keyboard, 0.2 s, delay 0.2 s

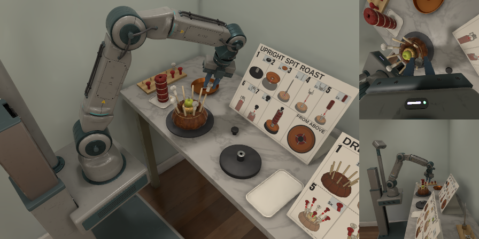R 80 602 872, -31 93 19, 95 31 3, 24. Base. Camera 786, -4 67 75, 100 7 0

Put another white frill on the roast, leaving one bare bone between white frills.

> x4
